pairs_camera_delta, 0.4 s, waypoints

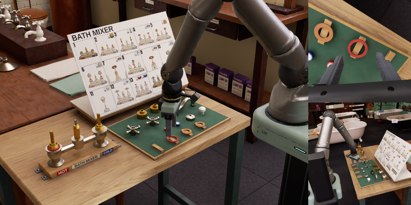R 62 94 1524, 1 88 47, -27 45 -85, 58. Base. Camera 1680, -1 -88 -47

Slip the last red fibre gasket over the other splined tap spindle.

position x=+7 y=+32 z=+19 rotation rx=+0.1 ry=+0.2 rz=-0.3 | base forward=+0 left=+0 turn_left=+0.0
